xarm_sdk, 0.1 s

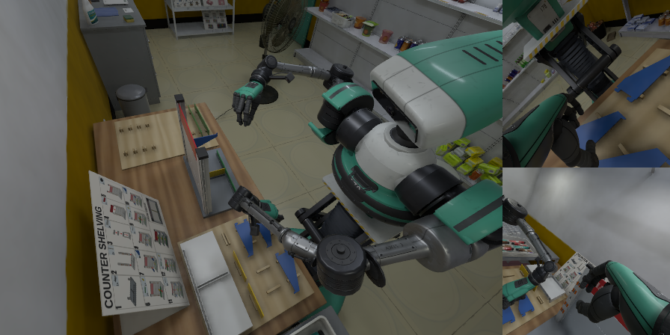R 296 -357 1093, 34 40 -85, 76 42 50, 21, tips 15 29 125, 24 65 125, 6 65 125, -10 40 66, -22 39 59. L 309 -110 792, 0 0 -100, 98 -18 0, 32, tips 15 -14 109, 15 -80 109, 6 -44 74, -10 -40 66, -22 -39 60. Base. Camera 603 199 1582, -35 -56 -75, -89 44 9
right.set_servo_cartesian([296.1, -357.0, 1093.0, 149.8, -8.9, 124.4])
right.set_gripper_position(188)
right.move_thumb(15.5, 28.8, 124.5)
right.move_index(24.1, 64.7, 125.1)
right.move_middle(6.2, 65.3, 125.4)
right.move_ring(-9.7, 40.4, 66.2)
right.move_little(-21.6, 39.1, 59.3)
left.set_servo_cartesian([309.3, -109.8, 791.6, 180.0, -0.1, 79.6])
left.set_gripper_position(287)
left.move_thumb(15.3, -14.2, 108.9)
left.move_index(15.4, -79.6, 109.3)
left.move_middle(6.2, -43.6, 74.0)
left.move_ring(-9.9, -40.0, 66.0)
left.move_little(-21.6, -38.9, 59.8)
base.move(0.0, 0.0, 0.0)

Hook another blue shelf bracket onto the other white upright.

right.set_servo_cartesian([296.1, -357.2, 1093.0, 149.8, -8.9, 124.4])
right.set_gripper_position(186)
right.move_thumb(15.5, 29.0, 124.5)
right.move_index(24.0, 64.2, 125.2)
right.move_middle(6.2, 65.4, 125.4)
right.move_ring(-9.7, 40.4, 66.3)
right.move_little(-21.4, 39.2, 59.3)
left.set_servo_cartesian([309.1, -109.5, 787.3, 179.9, 0.0, 79.7])
left.set_gripper_position(286)
left.move_thumb(15.3, -14.0, 108.6)
left.move_index(15.2, -78.9, 110.1)
left.move_middle(6.2, -43.7, 73.9)
left.move_ring(-10.0, -40.2, 65.6)
left.move_little(-21.2, -39.0, 59.5)
base.move(0.0, -0.1, 0.0)
